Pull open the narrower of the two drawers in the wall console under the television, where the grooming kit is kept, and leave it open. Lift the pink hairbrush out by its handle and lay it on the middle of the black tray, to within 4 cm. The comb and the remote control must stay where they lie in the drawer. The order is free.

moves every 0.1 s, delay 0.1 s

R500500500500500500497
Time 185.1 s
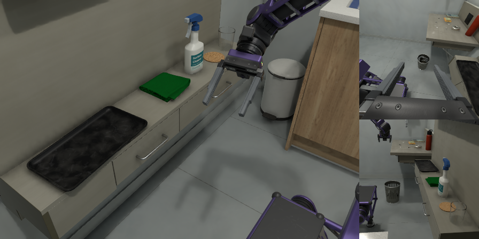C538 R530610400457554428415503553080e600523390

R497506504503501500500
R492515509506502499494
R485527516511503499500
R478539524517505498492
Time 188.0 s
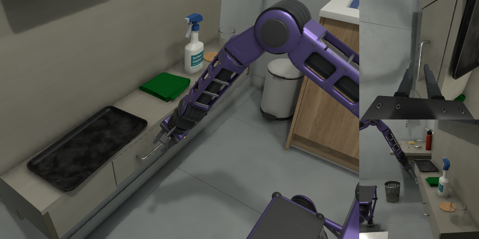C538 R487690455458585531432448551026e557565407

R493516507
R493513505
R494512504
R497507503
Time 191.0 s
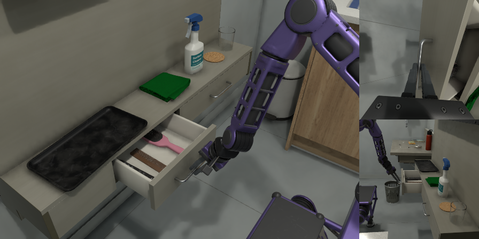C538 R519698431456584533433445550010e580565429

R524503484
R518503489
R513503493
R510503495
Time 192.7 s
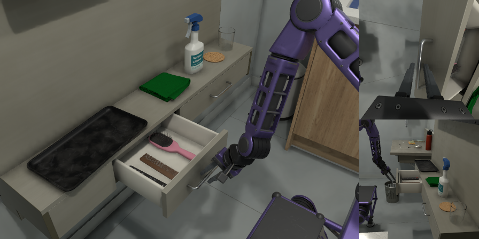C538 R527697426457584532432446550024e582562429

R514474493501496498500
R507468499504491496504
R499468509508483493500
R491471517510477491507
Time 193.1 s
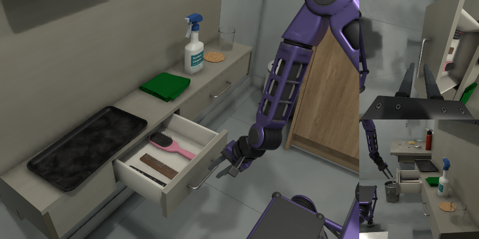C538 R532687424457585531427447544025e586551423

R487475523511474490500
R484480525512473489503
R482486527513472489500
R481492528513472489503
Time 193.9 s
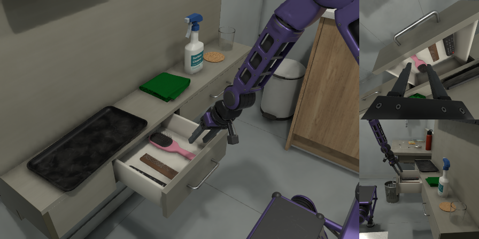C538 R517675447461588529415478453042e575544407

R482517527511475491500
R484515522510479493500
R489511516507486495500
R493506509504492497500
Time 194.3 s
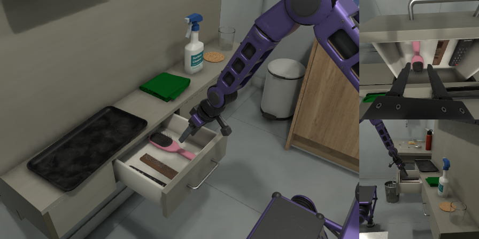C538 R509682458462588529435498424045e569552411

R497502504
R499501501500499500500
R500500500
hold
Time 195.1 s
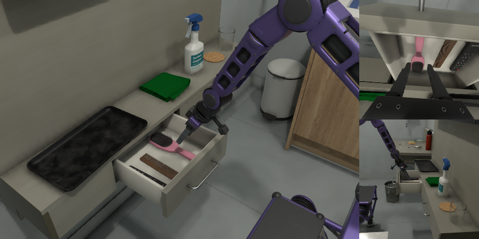C538 R508686460463588529439500420045e568555413

R502532501500499500500
R501527501
R501521500
R501517500
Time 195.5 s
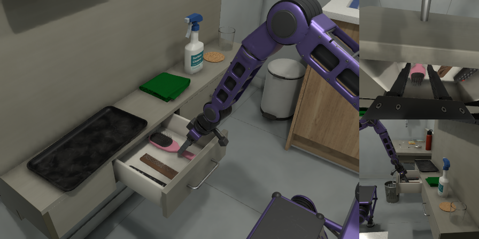C538 R509700460462588528440500420045e565566418

R500513500
R500506500
hold
R500500500500500500460
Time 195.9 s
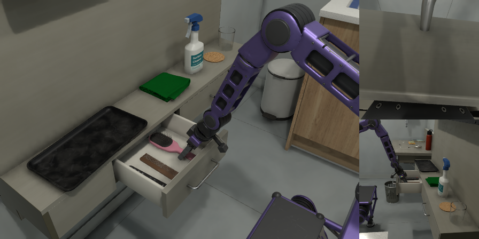C538 R509705460462588528440500420045e564569419

R500500500500500500460
R500500500500500500464
hold
hold
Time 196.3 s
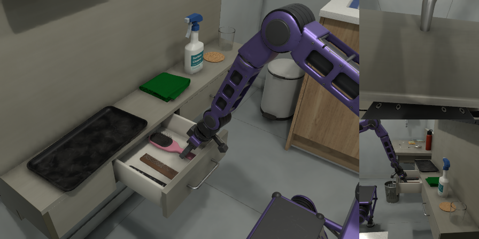C538 R509705460462588528440500420027e564569419

hold
R500496501499499499500
R501491502499497497500
R501484503497493495500
R502479504496490492500
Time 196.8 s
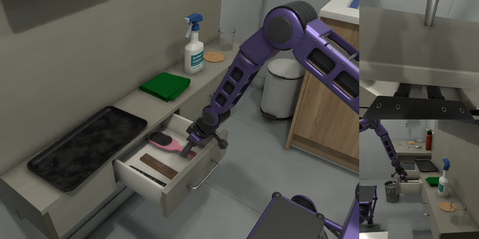C538 R510701461465591524445501417027e566567420

R503474503495488491500
R502473499494487490500
R503474495494486490500
R503478489495485491500
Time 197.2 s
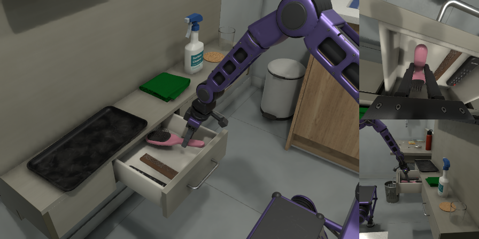C538 R511689461476597510462500407027e573561421

R504481484495484492500
R504483479495484493500
R504483474495483495500
R503482470496482497500
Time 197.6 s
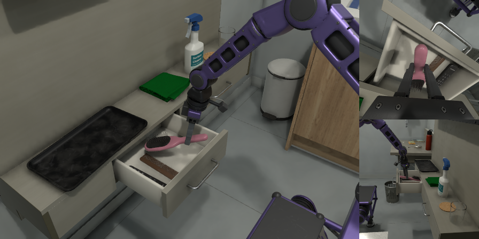C538 R513682453485599500483497401027e575558421

R498478469497483500500
R490473470498483504500
R480468476499483507500
R471466482500484509500
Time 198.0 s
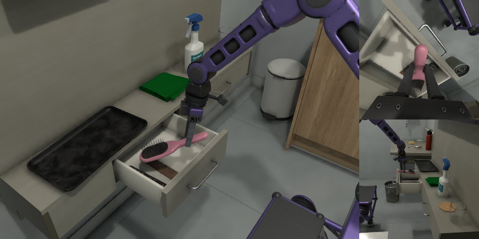C538 R508670439483598491514494401027e580550418

R461469490500486511500
R453473496501487511500
R448481500502489510500
R446488503502490509500
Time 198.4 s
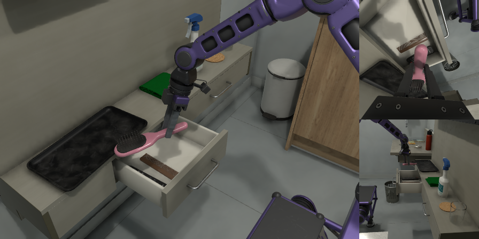C538 R489658437470595488534499406027e579552419

R446495508502491509500
R446500510503492508500
R446504511503493507500
R446507511503494506500
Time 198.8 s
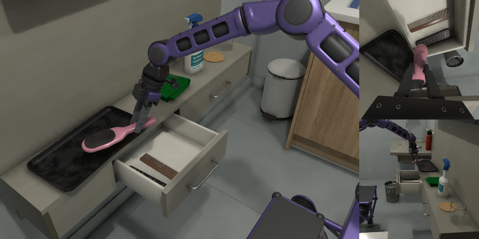C538 R465657441462591487546507411027e566568420

R452511511503494506500
R458514509503495505500
R470516508502497504500
R483516504
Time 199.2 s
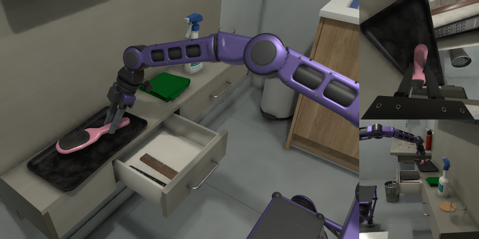C538 R447663445457589487552513416027e552591415

R493510503501500502500
hold
hold
hold
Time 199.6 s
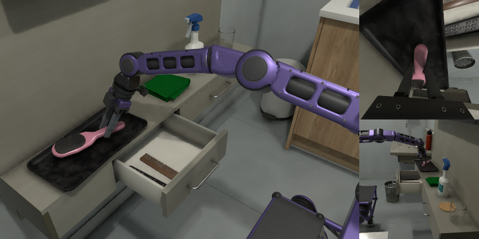C538 R445666445456589488552514416027e551594414

R500506500
R500512500500499500500
R500513500
R500510500
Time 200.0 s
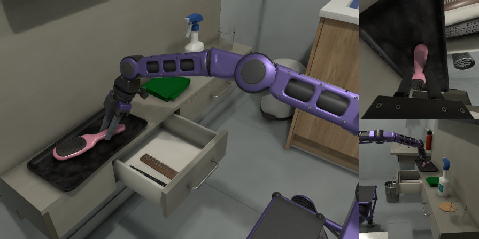C538 R445670445456589487553514416027e550597414

R500506499
R499502500
R500500500500500499500
hold
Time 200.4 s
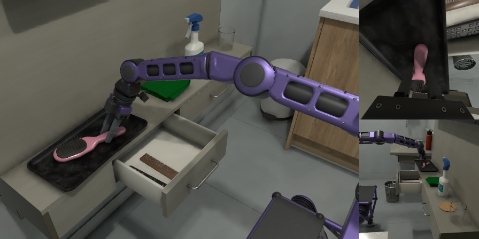C538 R445671445456589487553514416027e550599414

hold
R500500500500500500515
R500498500500500500516
R503490501
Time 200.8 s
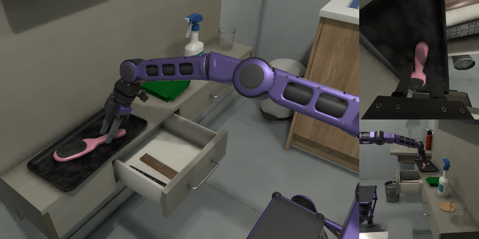C538 R445671445456589487553514416042e550599414

R507480502500500500504
R511472503
R514469503500500500514
R520464502
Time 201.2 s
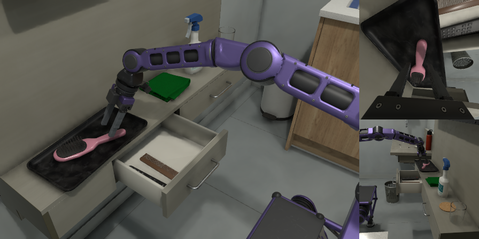C538 R449662446456589487553514416053e553590416

R524460502499500500515
R525459502
R524462501500499499507
R519470501
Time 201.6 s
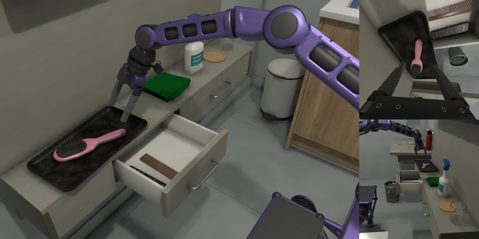C538 R459645447456589487553514416080e564571420

R513481501
R507491500
hold
hold
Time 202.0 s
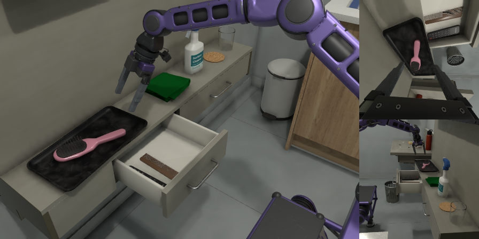C538 R464637447457589487553514417080e570563420

hold
hold
hold
hold
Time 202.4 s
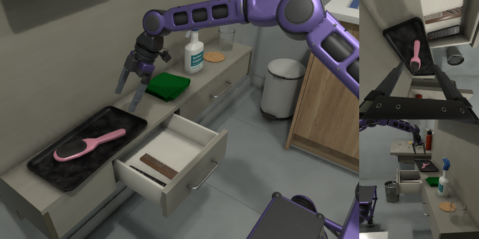C538 R464637447457589487553514417080e570563420

hold
hold
hold
hold
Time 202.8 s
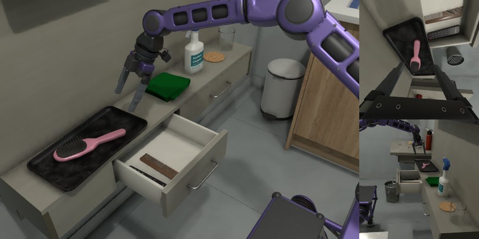C538 R464637447457589487553514417080e570563420

done
